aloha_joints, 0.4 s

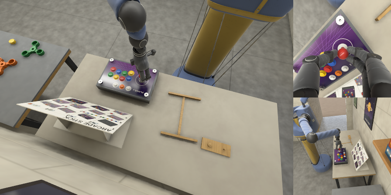R joints 90 62 -109 120 -74 -9 96, 596 -386 114, 0 0 -100, 64 77 -1, 24, tips 0 -24 176, 15 23 177, -15 23 178. Torso joints 825. Base. Camera 971 -183 765, -36 -17 -92, -40 92 -1
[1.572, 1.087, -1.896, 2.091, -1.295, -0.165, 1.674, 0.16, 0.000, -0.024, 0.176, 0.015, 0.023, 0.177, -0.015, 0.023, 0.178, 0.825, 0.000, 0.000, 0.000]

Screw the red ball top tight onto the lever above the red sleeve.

[1.555, 1.090, -1.867, 2.094, -1.309, -0.161, 2.453, 0.06, 0.000, -0.015, 0.173, 0.015, 0.018, 0.175, -0.015, 0.018, 0.177, 0.822, 0.000, 0.000, 0.000]
